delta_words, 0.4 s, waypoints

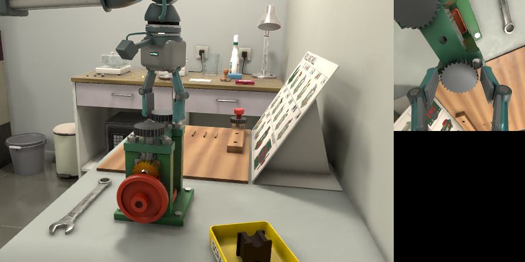R -59 163 681, 0 100 0, -84 0 54, 59. Base. Camera 336, 1 28 96, 100 -3 0

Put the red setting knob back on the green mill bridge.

R right 8 up 28 away 18 ccw 5
